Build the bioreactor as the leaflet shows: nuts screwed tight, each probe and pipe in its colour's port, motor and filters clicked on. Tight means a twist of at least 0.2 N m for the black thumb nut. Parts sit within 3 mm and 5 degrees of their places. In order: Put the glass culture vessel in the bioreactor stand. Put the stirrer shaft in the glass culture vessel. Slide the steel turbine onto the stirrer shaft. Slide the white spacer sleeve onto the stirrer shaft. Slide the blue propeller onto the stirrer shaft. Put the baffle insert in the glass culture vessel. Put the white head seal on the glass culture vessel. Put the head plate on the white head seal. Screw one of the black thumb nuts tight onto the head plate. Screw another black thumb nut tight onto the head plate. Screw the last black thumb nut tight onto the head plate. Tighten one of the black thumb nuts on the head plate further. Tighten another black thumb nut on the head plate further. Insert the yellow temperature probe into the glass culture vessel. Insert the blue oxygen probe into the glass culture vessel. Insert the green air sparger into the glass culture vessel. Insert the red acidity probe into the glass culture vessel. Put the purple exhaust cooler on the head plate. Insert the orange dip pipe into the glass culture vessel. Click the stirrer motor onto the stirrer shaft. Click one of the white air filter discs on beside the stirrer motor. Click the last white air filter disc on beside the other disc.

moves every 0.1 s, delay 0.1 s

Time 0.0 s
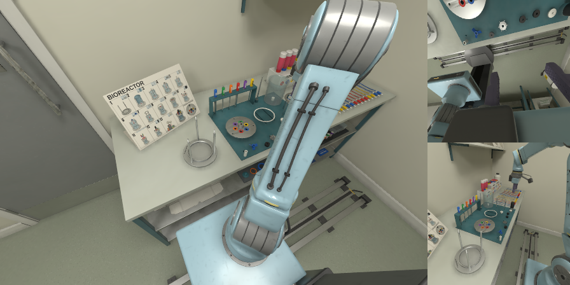C551 R579597392500600499589501546072e548523320

hold
B500497500
B500489500
B500477500
B500465500
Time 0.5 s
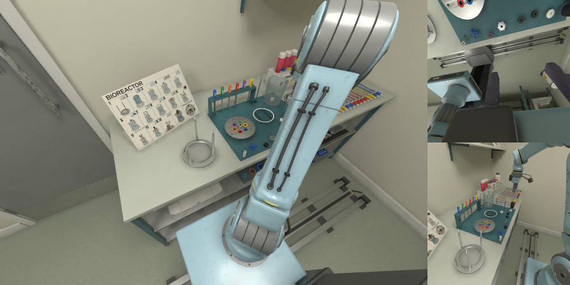C551 R579597392500600500589500546072e547523320

B500455500
B500448500
B500443500
B501439500
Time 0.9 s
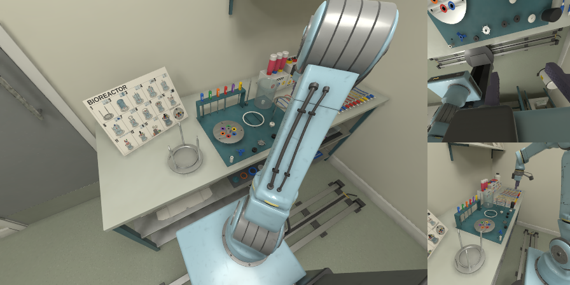C551 R579597392500600499589501546072e545523319

B501437500
B500438500
B500440500
B500445500
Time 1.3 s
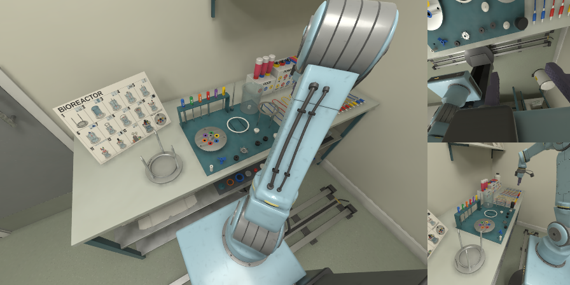C551 R579597392500600500589501546072e545523319

B500453500
B500461500
B500471500
B500482500
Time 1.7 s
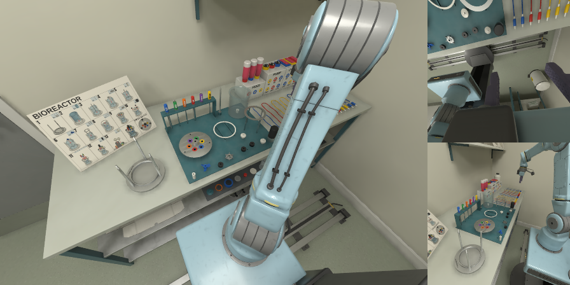C551 R579597392499600499589501546072e546523320

B500493500
hold
hold
hold
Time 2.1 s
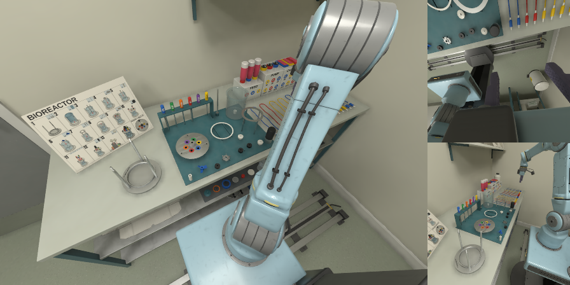C551 R579597392500600499589501546072e548523321

hold
hold
R493506510500504501460
R485513522499508502460
R478520533499511503460
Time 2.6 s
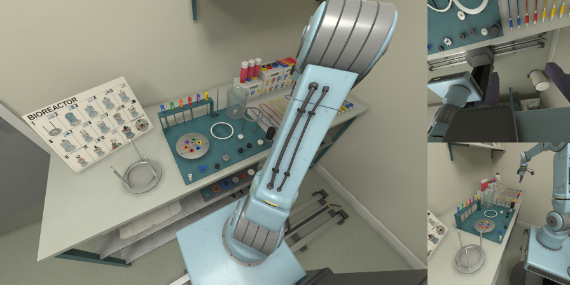C551 R578598394499600500590501544072e548524322

R474523538499514504465
R472524541499515504500
R472525542499515504500
R472525541500515504500
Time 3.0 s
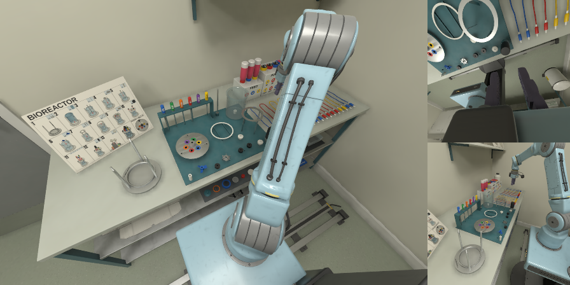C551 R567608409494600498596507525029e547531336

R473524540500515504500
R472524541501515504500
R472525542501516504500
R473523541501515504500
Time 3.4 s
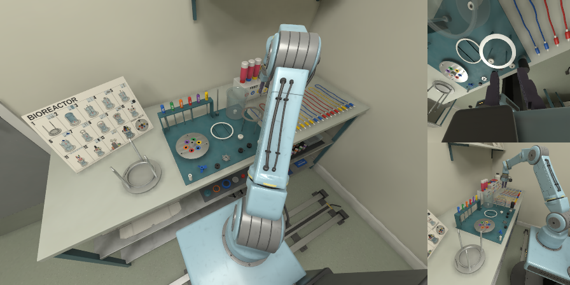C551 R554618427488599500599512503029e544543351

R473523540501514504500
R479519532501512504500
R486512521500508502500
R493505510500504501500
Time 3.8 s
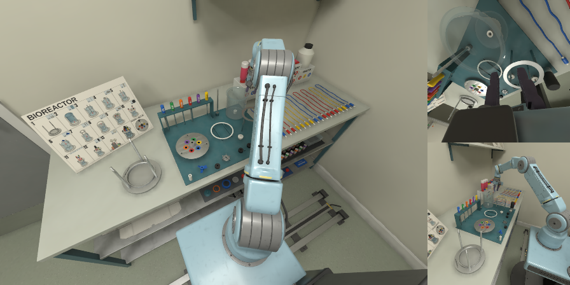C551 R543628443482598503597518482029e540557363

hold
R501500500
R501500500
hold
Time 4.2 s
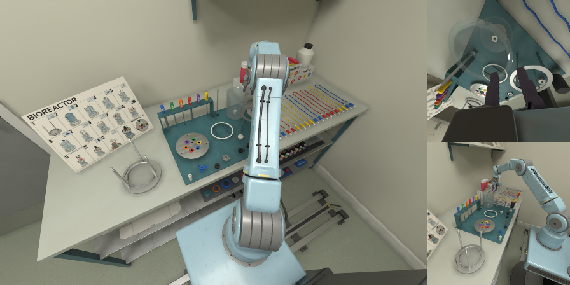C551 R541630446482598504596519478029e539560366

hold
hold
hold
R502509507
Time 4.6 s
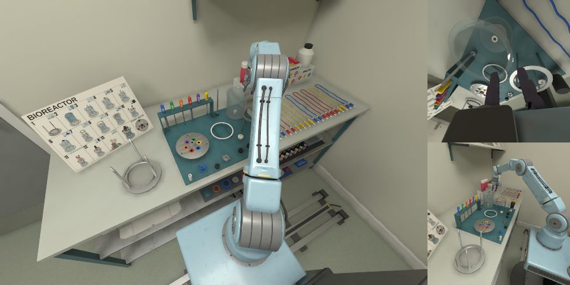C551 R542630446482598504596519479029e539560366

R504519514
R503525512
R501523505501500500500
R501522501
